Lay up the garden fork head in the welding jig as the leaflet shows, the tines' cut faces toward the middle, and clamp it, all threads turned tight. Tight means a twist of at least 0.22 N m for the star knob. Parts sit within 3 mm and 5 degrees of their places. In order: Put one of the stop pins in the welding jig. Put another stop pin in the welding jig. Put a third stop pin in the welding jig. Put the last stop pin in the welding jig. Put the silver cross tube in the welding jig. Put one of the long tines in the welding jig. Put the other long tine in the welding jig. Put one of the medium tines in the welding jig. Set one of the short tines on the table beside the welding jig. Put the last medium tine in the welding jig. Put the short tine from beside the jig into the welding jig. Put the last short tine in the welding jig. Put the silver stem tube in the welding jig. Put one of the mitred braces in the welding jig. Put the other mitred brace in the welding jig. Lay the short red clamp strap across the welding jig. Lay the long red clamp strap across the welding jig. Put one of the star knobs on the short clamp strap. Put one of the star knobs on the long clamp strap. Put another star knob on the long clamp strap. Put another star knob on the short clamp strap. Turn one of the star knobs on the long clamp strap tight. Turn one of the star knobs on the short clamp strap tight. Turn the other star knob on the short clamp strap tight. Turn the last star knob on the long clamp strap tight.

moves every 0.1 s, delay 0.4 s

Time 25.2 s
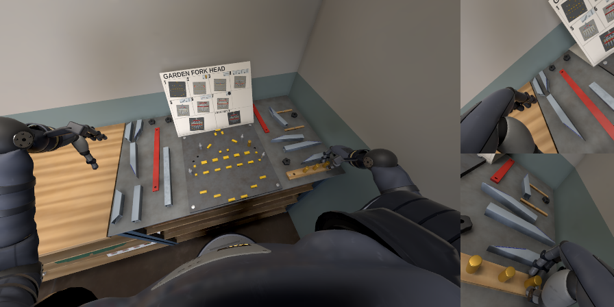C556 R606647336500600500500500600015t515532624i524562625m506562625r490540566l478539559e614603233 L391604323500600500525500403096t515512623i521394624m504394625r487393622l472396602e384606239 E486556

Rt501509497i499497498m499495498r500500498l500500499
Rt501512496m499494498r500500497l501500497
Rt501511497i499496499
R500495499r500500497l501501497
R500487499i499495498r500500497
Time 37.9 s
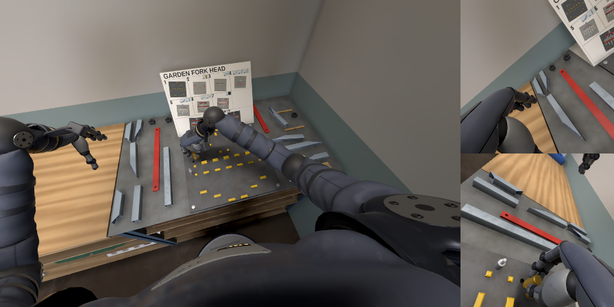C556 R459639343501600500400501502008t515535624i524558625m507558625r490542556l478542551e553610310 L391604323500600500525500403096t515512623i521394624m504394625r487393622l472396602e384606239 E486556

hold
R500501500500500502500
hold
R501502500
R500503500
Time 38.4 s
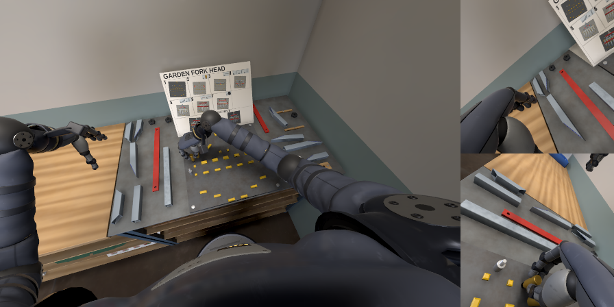C556 R457643343500600500400500500008t515535624i524557625m507558625r490543556l478542551e549610310 L391604323500600500525500403096t515512623i521394624m504394625r487393622l472396602e384606239 E486556

R500504500
R499503500
R500504499
R500505499
R501505500
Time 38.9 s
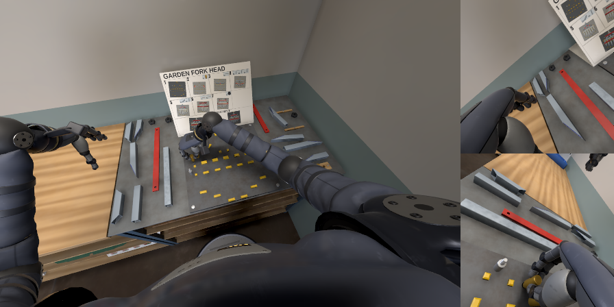C556 R457644343499600500400499500008t515535624i524557625m507558625r490543556l478542551e550611309 L391604323500600500525500403096t515512623i521394624m504394625r487393622l472396602e384606239 E486556

R500505500
hold
hold
hold
hold
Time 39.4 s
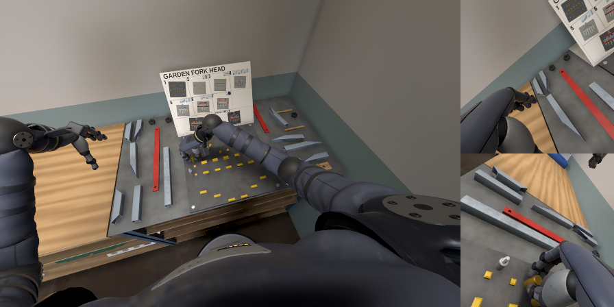C556 R457647343499600500400499500008t515535624i524557625m507558625r490543556l478542551e550611308 L391604323500600500525500403096t515512623i521394624m504394625r487393622l472396602e384606239 E486556

Li501500500r500508501l500501501
Li502500500m501500500r500538496l502520507
Li502500500m502500500r502563471l505552498
Lr502553450l507562471
Lr502526452l505541452
Lr501505473l502514462
Ll500500483
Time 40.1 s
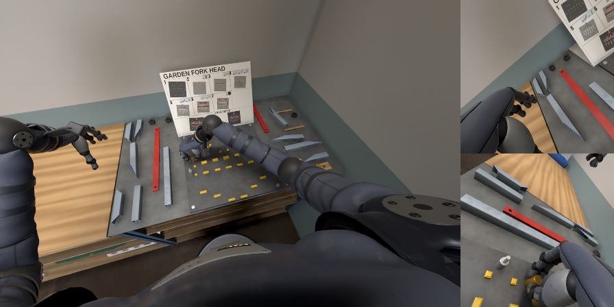C556 R457647343499600500400499500008t515535624i524557625m507558625r490543556l478542551e550612308 L391604323500600500525500403096t515512623i522395624m505394625r487419621l473408608e384606239 E486556

hold
Rt500507498i500497499m500496499 L502502500500502500500t500492501i500511501m500508500r500499499l501499498
R500499500t501500500i500499500m500499500 L506505500500506500500t500488501i500515501m500512500r500499499
R500498500t500498500i500502500m500501500 L511510501500513500500t500488501i501513500m500512500
Rt500497500i499503500m500503500 L517516502500520500500t500488500i501511500m500512500l500500499
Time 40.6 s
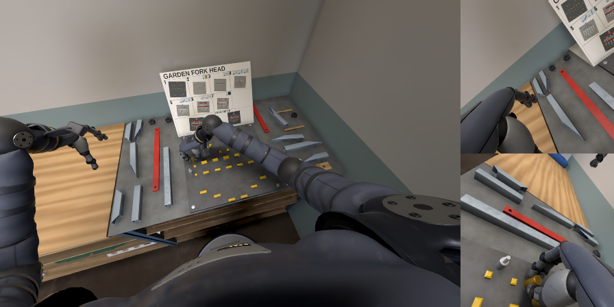C556 R457647343499600500400499500008t515535624i524557625m507558625r490543556l478542551e550612308 L391604323500600500525500403096t515512623i523394624m506394625r490460567l478462562e384606239 E486556

R500494500t500497500i500504500m500504500 L522522502500526500500t500487500i500512500m500512500
R501488500i500503500 L526526502500530500500t500487500i500513500m500512500
R507480499500503500500i500503500m500503500 L528527502500532500500t500488500i500512500m500512500
R517471499500508500500m500502499r500499504l500499501 L529527502500533499500t500489500i500505500m500512500
R533470498500514500500l501498505 L529527502500533499500t500497500i500504500m500505500
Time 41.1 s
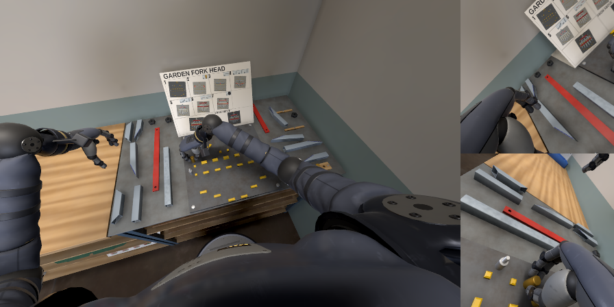C556 R457647343499600500400499500013t515532624i523560626m507561626r490543556l478542551e550611308 L397610324500600500501500400069t515496624i524413625m506410625r490460566l479461560e384607236 E486556

R550477496500521500500r500498507l500498504 L529527503501533500500t500498500m500504500e508506510
R561486495500526500500t500499500l501498506 L529526503501533500500t500501500i500501500m500501500e510506514
R565493495500528500500r500501503 L530527502500533500500t500493499i500503499m500505499r500500499l500500499
R566499495499529499500r500500502l501500504e550507467 L527526502500531500500t500497500i500501500m500501500r500501500l501500500
R566502495499529499500r500500502 L523523502500528500500t500494499i500503500m500503499r500500499
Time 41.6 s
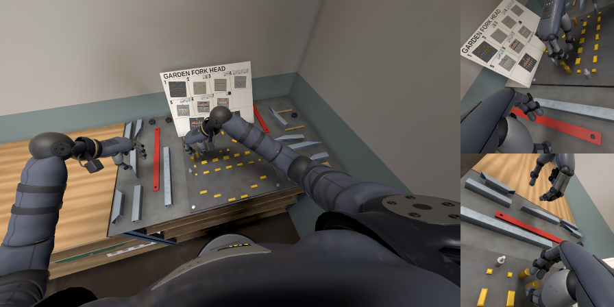C556 R467634342498600500401498516018t515531624i524564626m507564625r490542560l478540554e558611309 L413625325500600499443499418040t515482624i524426625m506426625r490460566l479461560e387609236 E486556

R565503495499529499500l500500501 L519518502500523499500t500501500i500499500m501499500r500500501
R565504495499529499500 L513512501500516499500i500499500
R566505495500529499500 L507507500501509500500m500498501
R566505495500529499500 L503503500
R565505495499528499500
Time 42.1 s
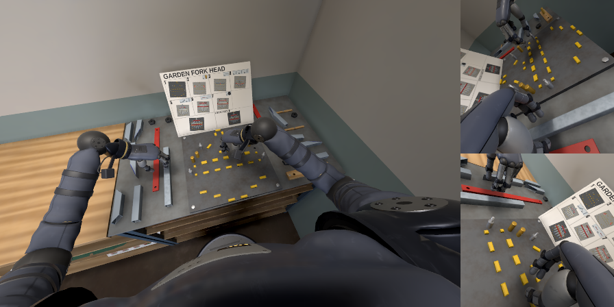C556 R503631339498600501424498565019t515530624i523564626m507564625r490541565l479539559e586615293 L427639326500600500407500463032t515477624i524429625m506429625r490460566l479461559e392611245 E486556

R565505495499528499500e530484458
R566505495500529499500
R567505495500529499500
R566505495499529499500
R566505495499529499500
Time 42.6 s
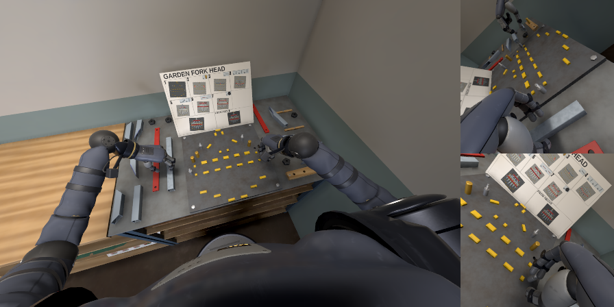C556 R538633337499600501468499595019t515530624i523564626m507564625r490541566l478539559e609608271 L430642327500600500403500474035t515478624i524428625m506428626r490460566l479461560e393612249 E486556

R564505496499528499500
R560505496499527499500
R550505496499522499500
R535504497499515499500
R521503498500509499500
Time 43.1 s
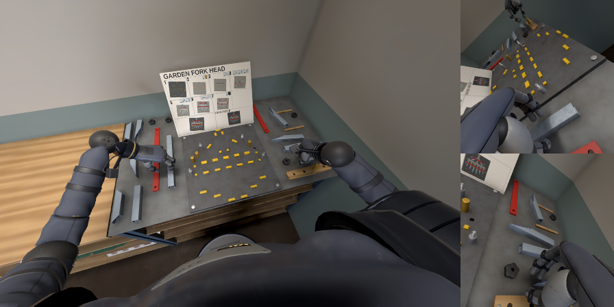C556 R574635334499600501522499598019t515530624i523564626m507564625r490541566l478539559e618601248 L430642327500600500403500474035t515478624i524428625m506428626r490460566l479461560e393612249 E486556

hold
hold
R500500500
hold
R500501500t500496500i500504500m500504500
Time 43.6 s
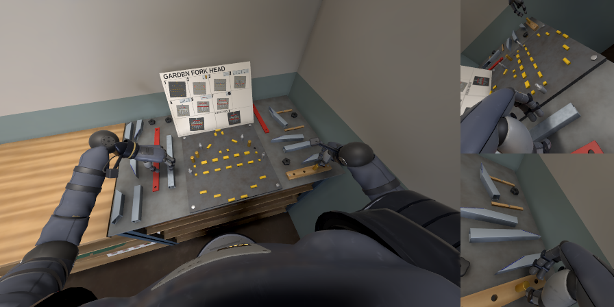C556 R594637333500600501550500587019t515530624i523564626m507564625r490541566l478539559e615603239 L430642326500600500403500474035t515478624i524428625m506428626r490460566l479461560e393612248 E486556

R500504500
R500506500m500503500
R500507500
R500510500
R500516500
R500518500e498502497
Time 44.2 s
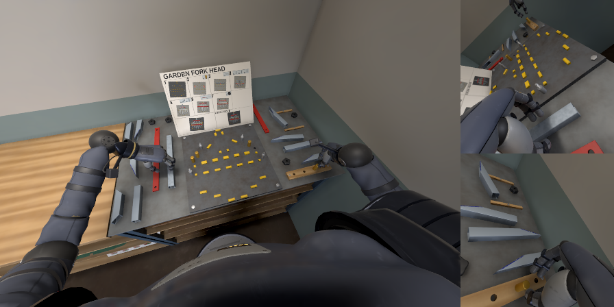C556 R594638333500600500550500587026t515526624i524567626m507568625r490541566l478539559e615603238 L430642326500600500403500474035t515478624i524428625m506428626r490460566l479461560e393612248 E486556

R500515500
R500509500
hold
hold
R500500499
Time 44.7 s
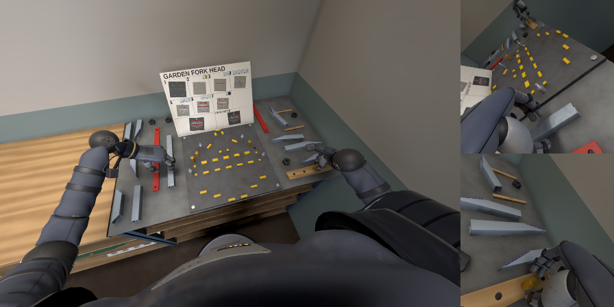C556 R594645333500600500550500587027t515526624i524567626m507568625r490541566l478539559e614604237 L430642326500600500403500474035t515478624i524428625m506428626r490460566l479461560e393612249 E486556

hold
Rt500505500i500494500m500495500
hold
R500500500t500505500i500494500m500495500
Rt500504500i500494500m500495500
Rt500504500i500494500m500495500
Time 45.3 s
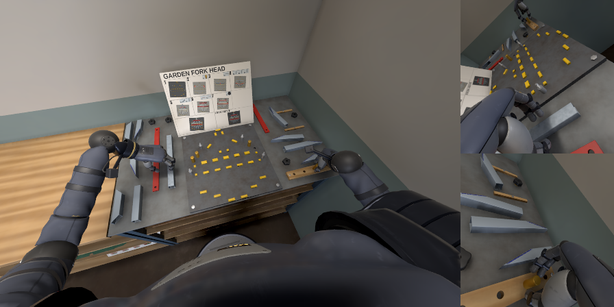C556 R594647333500600501550500587027t515526624i524567626m507568625r490541566l478539559e613605236 L430642327500600500403500474035t515478624i524428625m506428626r490460566l479461560e393612249 E486556

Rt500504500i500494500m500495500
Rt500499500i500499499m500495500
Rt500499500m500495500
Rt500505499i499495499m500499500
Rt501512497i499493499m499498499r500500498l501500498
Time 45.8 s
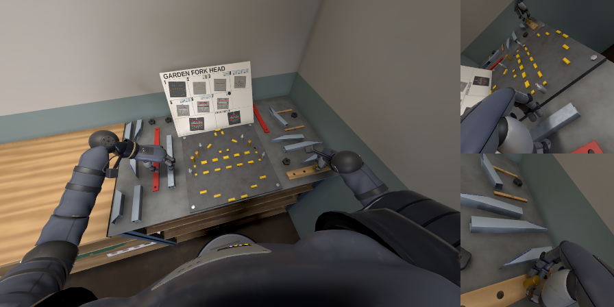C556 R594647333500600501550500587012t515532624i524559626m507560625r490541566l478539559e613605236 L430642326500600500403500474035t515478624i524428625m506428626r490460566l479461560e393612249 E486556

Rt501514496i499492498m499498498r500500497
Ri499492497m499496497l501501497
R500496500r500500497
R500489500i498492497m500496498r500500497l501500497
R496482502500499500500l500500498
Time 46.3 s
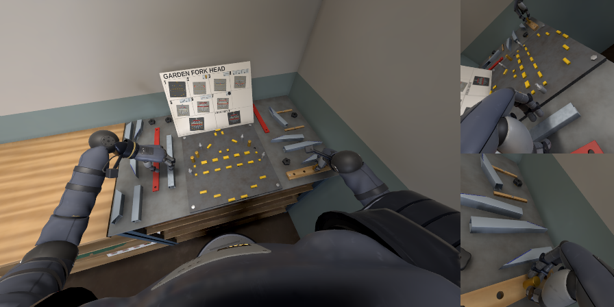C556 R594647333500600501550499587009t515533625i524557626m507557626r490541565l479539559e613605236 L430642326500600500403500474035t515478624i524428625m506428626r490460566l479461560e393612249 E486556

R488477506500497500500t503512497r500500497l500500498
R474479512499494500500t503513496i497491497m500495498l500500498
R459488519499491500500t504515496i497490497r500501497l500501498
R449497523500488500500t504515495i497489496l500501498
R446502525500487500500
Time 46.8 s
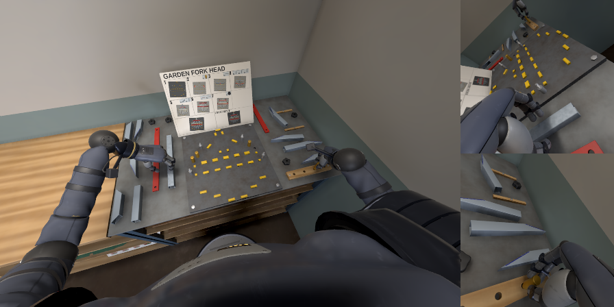C556 R593642333500600501549499587007t514534624i525556626m506557625r490541561l479539555e614604238 L430642326500600500403500474035t515478624i524428625m506428626r490460566l479461560e393612249 E486556

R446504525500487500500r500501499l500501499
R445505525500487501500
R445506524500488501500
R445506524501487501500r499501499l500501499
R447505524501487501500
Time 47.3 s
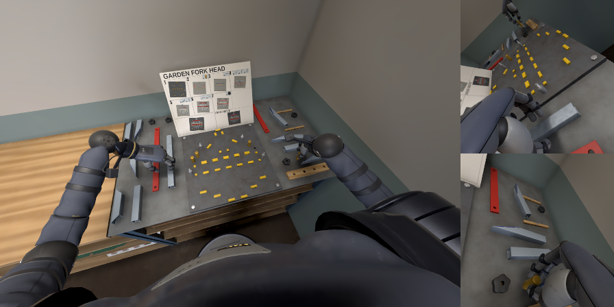C556 R571637343501600500533500594007t514535624i524556626m506557625r490541557l478541552e612608258 L430642326500600500403500474035t515478624i524428625m506428626r490460566l479461560e393612248 E486556

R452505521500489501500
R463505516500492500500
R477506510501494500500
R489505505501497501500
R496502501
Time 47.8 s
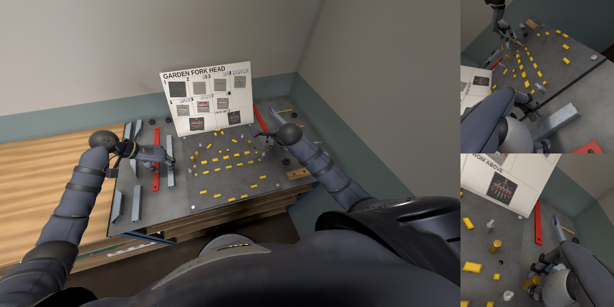C556 R541640357500600500509500600007t514535624i525556626m506557625r490543556l478542551e595616279 L430642326500600500403500474035t515478624i524428625m506428626r490460566l479461560e393612248 E486556

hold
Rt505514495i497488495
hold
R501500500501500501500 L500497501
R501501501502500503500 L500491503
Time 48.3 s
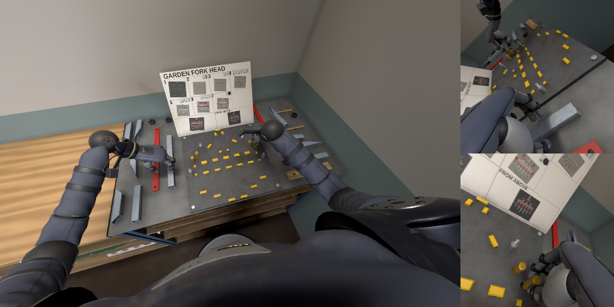C556 R530643362500600500500500600007t514535624i525556626m506557625r489543556l478542551e587618285 L430642326500600500403500474035t515478624i524428625m506428626r490460566l479461560e393612249 E486556

R501502501502500503500 L500490512
R500503500 L499494524
R500504500 L498500532
R500504500 L497505535
R500504500 L498507530500501500500
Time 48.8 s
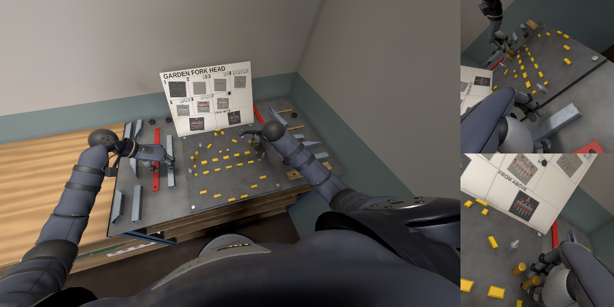C556 R530643362498600502500498600007t515534624i525555626m506556625r489543556l478542551e588618284 L430640327500600500403500474035t515478624i524428625m506428626r490460566l479461560e393611249 E486556

R500504500 L499506520
R500505499i496488495m500497499 L499504511
R500505499
R500504499
hold
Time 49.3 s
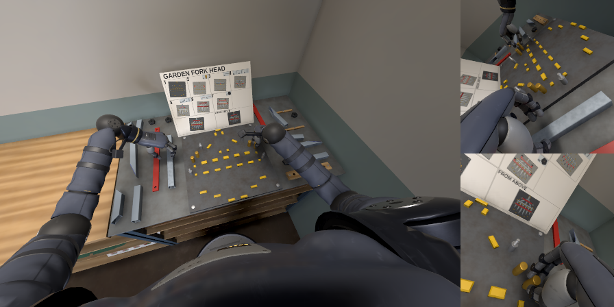C556 R530645362497600502500498600007t515534624i525555626m506556625r489543556l478542551e588619283 L429640343500600500403500475035t515479624i524428625m506428626r490460566l479461560e398607264 E486556

hold
L500506500
R500500500 L500512500
L500517500
L500518500
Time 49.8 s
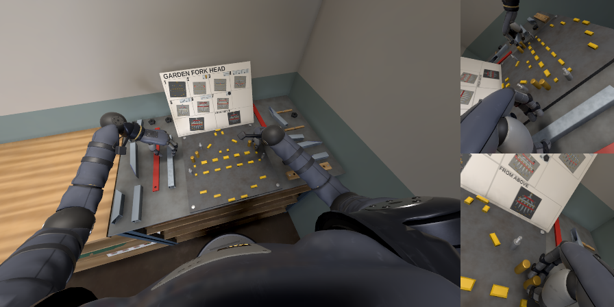C556 R530647362497600503500497600007t515534624i523556626m506556625r489543556l478542551e588619282 L429641346500600500403500475035t515479624i524428625m506428626r490460566l479461560e399606266 E486556

L500516500
L501512500
L501507500
L500502500
hold
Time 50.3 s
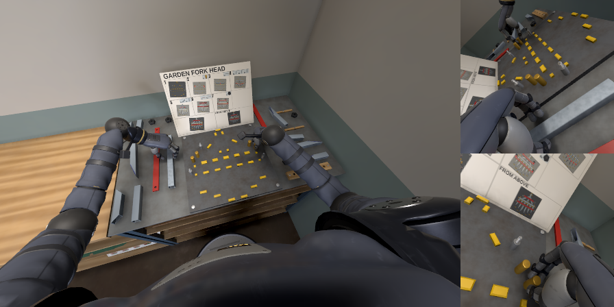C556 R530647362497600503500497600007t515534624i523556626m506556625r489543556l478542551e588619282 L429648346500600500403500475035t515479624i524428625m506428626r490460566l479461560e401608266 E486556

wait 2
Rt503511497i498490496m500498499 Lt500496500i500504500m500505499
Rt501504499i500497499m500499500
Rt500499500i500501500m500501500 Lt500496500i500504500m500505500
Rt500498500i500502500m500502500 Lt500497500i500504500m500504500
Rt500497500i500503500m500504500 Lt500497500i500504500m500504500
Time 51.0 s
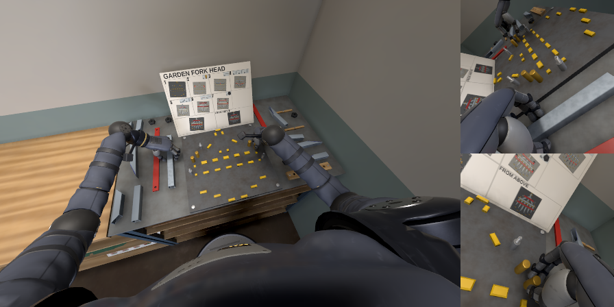C556 R530647362497600503500497600007t515534624i523556626m506556625r489543556l478542551e588619282 L429652346500600500403500475035t515479624i524428625m506428626r490460566l479461560e401608266 E486556

Rt500496500i500504500m500505500 Lt500497500i500504500m500502500
Ri499507499m500505500r500498504l501498503 Lt500497500i500505500m500499500
Rt501500500i500505499r500499504l501497504 Lt500496499i499502499m500502499r500500499
Ri500502499r500498507l500499504 Lt501486496i499507498m500507497r500500497l500500498
Rl501498503 Lt502477492i498511496m500512495l500500497
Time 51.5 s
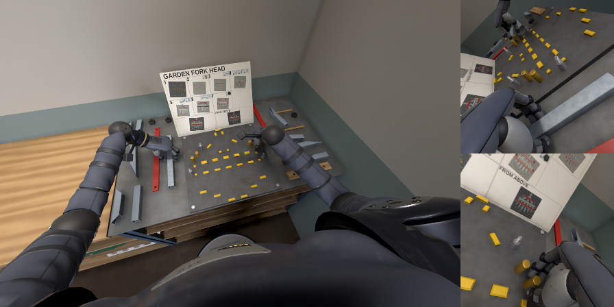C556 R530647362497600502500498600012t514531624i524559626m506558625r489543556l478542551e588619282 L429652346500600500403500475024t515473624i524434625m506434625r490460566l479461560e401608265 E486556

R500499500r500500504l501498503 L500498500t502476491i498513496m500512495r500500497
R500492500r500500502l501499503 L500491500t502476492i498513496m499512496r500500497l501500497
R501484500501498500500r500500502 L502481500500499500500r500500497
R506478500500491501500r500500502 L509469498500494500500r500500497l501499498
R511477500500483501500l500500501e527480506 L517460497500488500500t503476491r500500497l500500498
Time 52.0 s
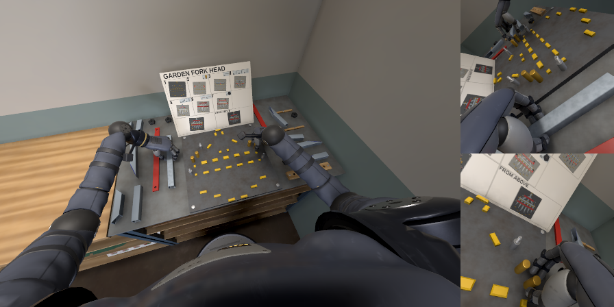C556 R530647362497600502500498600019t515530624i524564625m506563625r490540563l478540555e588619282 L429652346500600500403500475020t515471624i524436625m506436624r490460564l479461558e402608265 E486556

R516484501499474502500l500500501 L529463494500481500500
R520493501499468502500 L539473493500475500500m500512495r500499497l500500498
R522499501499466503500 L543483493500473500500e516518491
R522501502498465503500 L543489493500472500500e522519493
R521502503498465502500 L542493495500472500500r499499499l500499499
